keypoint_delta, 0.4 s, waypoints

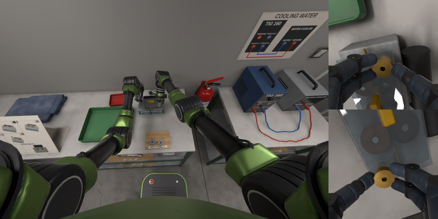R -24 764 541, 2 100 8, 22 -8 97, 18, tips 0 -18 145, 12 16 146, -12 16 146. L -189 762 591, -2 100 -8, 26 8 96, 17, tips 0 19 144, 12 -16 145, -12 -15 145. Base. Head 0 57. Camera 1724, 0 84 54, 100 0 0

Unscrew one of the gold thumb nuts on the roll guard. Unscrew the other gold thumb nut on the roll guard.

R500498500497502496503500506t500497500i500503500m500503500 L500498499502500505496499496t500503500i500496500m500497500 B500500500 E499499
